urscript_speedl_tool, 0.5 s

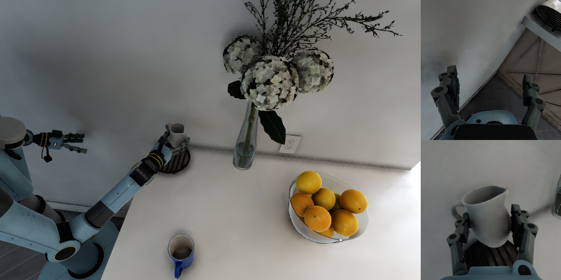R -110 662 659, 46 8 89, 86 21 -46, 70. L -572 804 732, 77 54 34, 52 -21 -83, 104. Camera 819, 2 72 70, 100 -3 0

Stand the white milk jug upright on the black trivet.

speedl(in_tool([-0.151, -0.033, -0.014, -0.01, 0.00, -0.03]), a=5) # right
rq_move(120) # right
speedl(in_tool([0.000, 0.000, 0.000, 0.00, 0.00, 0.00]), a=5) # left
rq_move(0) # left
